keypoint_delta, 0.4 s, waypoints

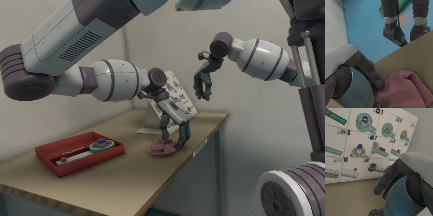R 176 198 1111, 0 100 1, -38 -1 92, 32, tips 22 32 153, 30 84 155, 6 84 154. L 10 333 896, -18 98 9, -90 -20 39, 21, tips 21 -38 153, 30 -79 154, 6 -79 154. Base. Camera 358, -2 21 98, 100 8 0

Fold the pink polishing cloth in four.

R500500500t500500500i500500500m500500500 L488501506501503499523502489t500504500i500492501m500496500 B500500500
